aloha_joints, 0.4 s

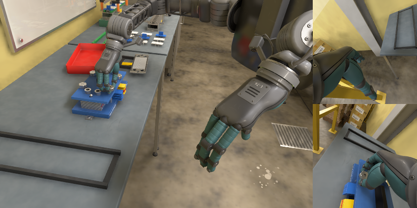R joints 75 76 -82 116 79 -49 10, 514 -290 85, 0 0 -100, 85 53 0, 20, tips 17 30 124, 24 66 126, 5 64 124, -10 43 56. L joints 59 56 -39 126 57 -98 51, 497 234 229, 0 0 -100, -100 0 0, 96, tips 15 12 123, 21 -106 124, 4 -106 125, -12 -107 122. Torso joints 259. Base. Camera 792 433 533, -46 -69 -56, -85 53 5
[1.032, 0.978, -0.682, 2.195, 1.003, -1.718, 0.894, 1.00, 0.015, 0.012, 0.123, 0.021, -0.106, 0.124, 0.004, -0.106, 0.125, -0.012, -0.107, 0.122, 1.317, 1.334, -1.439, 2.021, 1.373, -0.853, 0.166, 0.21, 0.017, 0.030, 0.124, 0.024, 0.066, 0.126, 0.005, 0.064, 0.124, -0.010, 0.043, 0.056, 0.259, 0.000, 0.000, 0.000]

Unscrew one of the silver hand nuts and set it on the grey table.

[1.025, 0.980, -0.684, 2.198, 0.998, -1.712, 0.895, 1.00, 0.015, 0.012, 0.123, 0.021, -0.106, 0.124, 0.004, -0.106, 0.125, -0.012, -0.107, 0.122, 1.299, 1.215, -1.393, 1.743, 1.947, -1.057, -0.861, 0.05, 0.015, 0.053, 0.116, 0.021, 0.049, 0.121, 0.006, 0.055, 0.120, -0.010, 0.043, 0.055, 0.262, 0.000, 0.000, 0.000]
